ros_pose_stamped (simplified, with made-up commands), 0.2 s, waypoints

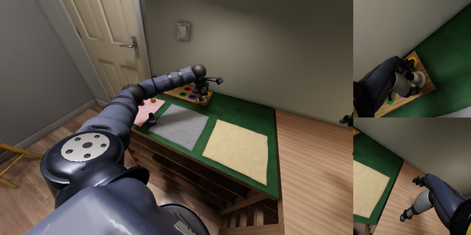R 520 -150 257, 0 0 -100, 100 10 0, 96, tips 15 -12 123, 21 106 124, 4 106 125, -13 107 122, -28 104 102. L 673 346 52, 0 0 -100, -97 -24 0, 48, tips 14 -15 124, 24 -79 126, 6 -78 125, -10 -40 65, -22 -39 59. Base. Camera 110 54 489, 52 47 -72, 67 -74 0
right_pose: {position: {x: 0.5202, y: -0.1497, z: 0.2567}, orientation: {x: 0.672, y: 0.740, z: -0.001, w: 0.001}}
right_gripper: {position: 0.0960}
right_thumb: {thumb_x: 0.0149, thumb_y: -0.0120, thumb_z: 0.1231}
right_index: {index_x: 0.0211, index_y: 0.1056, index_z: 0.1242}
right_middle: {middle_x: 0.0039, middle_y: 0.1063, middle_z: 0.1253}
right_ring: {ring_x: -0.0125, ring_y: 0.1067, ring_z: 0.1216}
right_little: {little_x: -0.0282, little_y: 0.1043, little_z: 0.1022}
left_pose: {position: {x: 0.6725, y: 0.3457, z: 0.0516}, orientation: {x: 0.787, y: -0.617, z: -0.002, w: 0.001}}
left_gripper: {position: 0.0482}
left_thumb: {thumb_x: 0.0144, thumb_y: -0.0153, thumb_z: 0.1245}
left_index: {index_x: 0.0242, index_y: -0.0788, index_z: 0.1257}
left_middle: {middle_x: 0.0063, middle_y: -0.0783, middle_z: 0.1253}
left_ring: {ring_x: -0.0097, ring_y: -0.0405, ring_z: 0.0649}
left_little: {little_x: -0.0215, little_y: -0.0388, little_z: 0.0595}
base: {forward: 0.0000, left: 0.0000, turn_left: 0.000}

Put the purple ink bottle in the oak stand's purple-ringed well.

left_pose: {position: {x: 0.6722, y: 0.3454, z: 0.0545}, orientation: {x: 0.787, y: -0.617, z: -0.002, w: 0.001}}
left_gripper: {position: 0.0481}
left_thumb: {thumb_x: 0.0146, thumb_y: -0.0151, thumb_z: 0.1244}
left_index: {index_x: 0.0242, index_y: -0.0789, index_z: 0.1257}
left_middle: {middle_x: 0.0063, middle_y: -0.0784, middle_z: 0.1252}
left_ring: {ring_x: -0.0097, ring_y: -0.0405, ring_z: 0.0659}
left_little: {little_x: -0.0213, little_y: -0.0388, little_z: 0.0595}
